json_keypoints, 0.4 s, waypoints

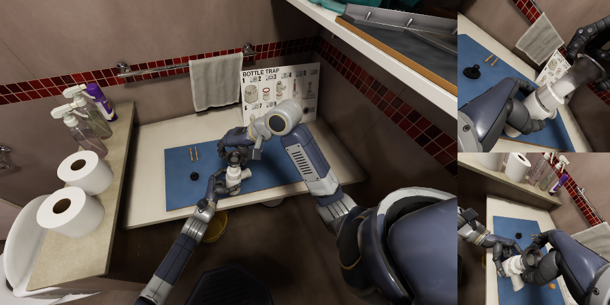R 448 -122 1029, 0 0 -100, 64 76 0, 56, tips 15 10 125, 24 81 125, 6 81 125, -10 40 66, -21 39 60. L 452 -125 896, 25 -96 -14, -97 -25 0, 51, tips 15 -10 124, 23 -75 125, 6 -76 124, -10 -43 56, -22 -42 51. Base. Head -14 52. Camera 106 -19 1519, 60 -15 -79, -24 -97 0
{"right": {"points": [448.1, -122.7, 1149.1, 423.3, -151.5, 1029.1, 472.3, -93.4, 1029.1], "thumb": [15.3, 10.3, 124.7], "index": [23.6, 81.5, 125.4], "middle": [5.9, 81.2, 125.3], "ring": [-9.9, 40.2, 66.1], "little": [-21.5, 39.0, 59.9]}, "left": {"points": [421.5, -9.6, 912.8, 417.3, -133.6, 896.3, 485.8, -115.6, 896.1], "thumb": [15.2, -9.7, 124.4], "index": [23.0, -75.1, 125.3], "middle": [6.0, -76.0, 124.4], "ring": [-10.2, -42.8, 55.6], "little": [-22.1, -42.0, 50.8]}, "base": [0.0, 0.0, 0.000], "head": [-0.246, 0.908]}

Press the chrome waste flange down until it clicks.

{"right": {"points": [447.6, -123.1, 1149.2, 426.9, -147.0, 1029.2, 467.9, -98.3, 1029.3], "thumb": [15.3, 14.9, 124.7], "index": [23.6, 73.4, 125.4], "middle": [5.9, 73.1, 125.3], "ring": [-10.0, 40.2, 66.5], "little": [-20.6, 39.1, 59.9]}, "left": {"points": [421.4, -9.7, 913.5, 424.4, -131.6, 895.7, 478.5, -117.4, 895.8], "thumb": [16.2, -47.7, 115.4], "index": [21.8, -56.3, 120.6], "middle": [4.8, -57.0, 117.4], "ring": [-10.4, -43.0, 55.3], "little": [-21.7, -42.1, 51.0]}, "base": [-0.4, -0.8, 0.000], "head": [-0.243, 0.908]}
